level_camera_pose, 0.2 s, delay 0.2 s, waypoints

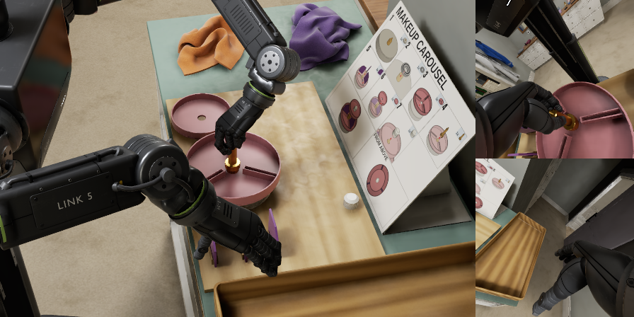R -3 827 652, 0 100 0, 100 0 -8, 81, tips 13 -10 103, 18 89 104, 3 90 105, -11 90 102, -24 88 86. L -13 1084 1137, -1 100 -1, 84 1 54, 9, tips 16 -29 104, 20 -49 104, 5 -52 105, -8 -33 51, -17 -33 46. Base. Camera 1205, 0 70 71, 100 0 0
R499707413500600500600500492081t500500500i500500500m500500500r500500500l500500500 L497771534499600499584501554009t500500500i500500500m500500500r500500500l500500500 B500500500

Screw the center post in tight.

L497771534500600500584500554012t500502500i500498500m500498500r500500499l500500498
